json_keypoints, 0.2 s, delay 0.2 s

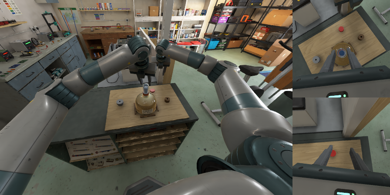R 765 -404 1070, 38 -18 -91, -42 -91 0, 66. L 602 -222 1133, 35 -25 -90, -58 -81 0, 43. Camera 133 -34 1491, 67 -27 -69, -38 -93 0
{"right": {"points": [719.1, -382.0, 1178.3, 783.5, -364.4, 1069.7, 747.0, -442.8, 1069.7]}, "left": {"points": [559.4, -192.0, 1240.8, 583.6, -247.6, 1132.6, 620.2, -196.7, 1132.8]}}

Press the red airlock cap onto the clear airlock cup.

{"right": {"points": [719.2, -345.7, 1099.5, 783.6, -328.1, 990.8, 747.1, -406.5, 990.9]}, "left": {"points": [535.8, -143.7, 1272.3, 560.1, -199.4, 1164.1, 596.7, -148.5, 1164.3]}}
